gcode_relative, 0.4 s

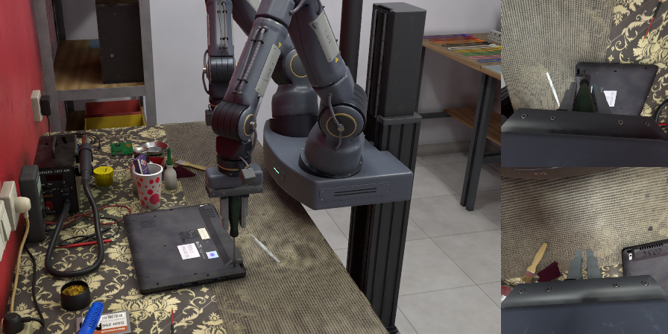R 304 -36 123, 0 0 -100, 8 100 0, 7. L 362 382 133, 0 0 -100, 100 1 0, 26. Base. Camera 588 1452 747, -22 -89 -41, -97 23 1

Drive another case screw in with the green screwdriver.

T1 G91 G1 X0.0 Y0.0 Z0.0 A0.0 B0.0 C0.0 S8.7
T2 G91 G1 X-0.6 Y-0.2 Z-2.8 A0.0 B0.0 C0.0 S0.0
